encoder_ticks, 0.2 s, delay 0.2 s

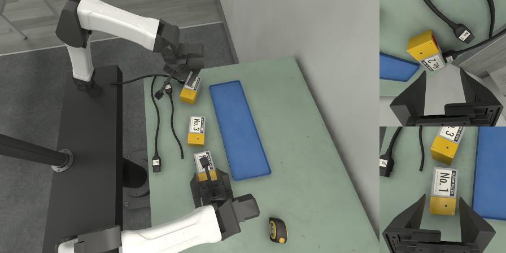R joints 6 44 75 60 60 92, 496 -131 81, -4 49 -87, 100 8 -1, 75. L joints 14 28 85 61 118 59, 460 250 114, 22 44 -87, -75 65 14, 75. Camera 461 -201 723, 0 37 -93, 99 -14 -5
2117,2553,2900,2731,2735,3094,75,2207,2363,3010,2737,3396,2719,75

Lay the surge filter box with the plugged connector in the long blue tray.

2117,2553,2900,2731,2735,3094,74,2220,2423,3014,2676,3431,2905,75
